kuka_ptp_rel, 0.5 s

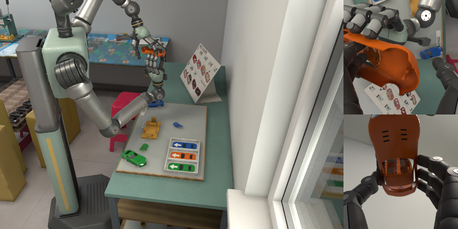R joints 18 -2 -40 90 39 75 44, 479 -29 441, -4 -3 100, -70 -71 -5, 52, tips 0 -38 144, 23 31 146, 0 32 146, -23 32 146. L joints 146 28 -106 122 -58 30 154, 442 20 428, 27 -24 -93, -72 59 -36, 105, tips 0 61 145, 23 -60 146, 0 -61 146, -23 -102 129. Torso joints 772. Base. Camera 223 -1397 995, 20 81 -55, 97 -23 2

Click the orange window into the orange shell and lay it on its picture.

R: PTP_REL {A1 -0.02, A2 0.03, A3 -0.01, A4 0.07, A5 0.01, A6 -0.01, A7 -0.01}
R: GRIP(37.9)
L: PTP_REL {A1 -1.67, A2 0.07, A3 -0.18, A4 1.82, A5 0.53, A6 -2.63, A7 1.02}
L: GRIP(92.4)
L: SET_middle({middle_x 0.0, middle_y 2.1, middle_z -0.3})
